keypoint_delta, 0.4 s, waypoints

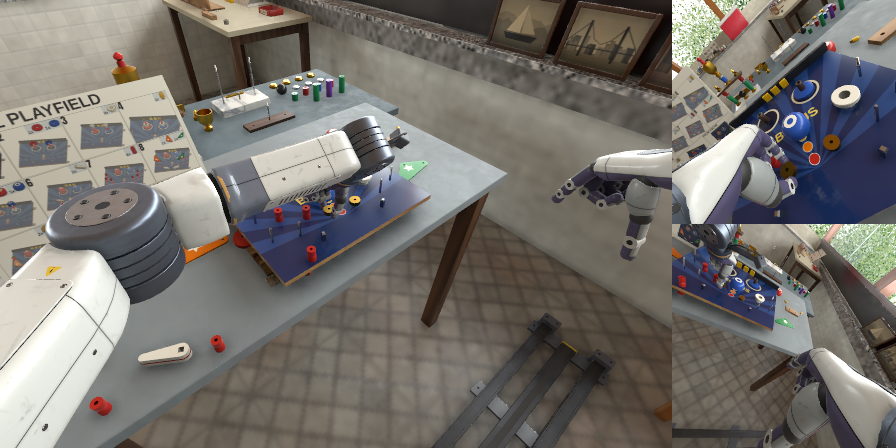R 361 325 340, 0 100 0, -32 0 95, 72, tips 15 -12 123, 15 106 123, 6 43 75, -10 40 66, -21 39 59. L -14 451 512, -1 100 0, 62 0 -78, 9, tips 15 -31 124, 15 -65 125, 7 -45 63, -10 -42 56, -22 -41 51. Base. Head -13 44. Camera 1332, 0 70 72, 100 0 0

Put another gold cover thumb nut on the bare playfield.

R500500500498499504501499495t500500501i500500500m500500500r500500500l501500500 L498520499496500509507500494t501486496i502513496m500500500r500500500l500500500
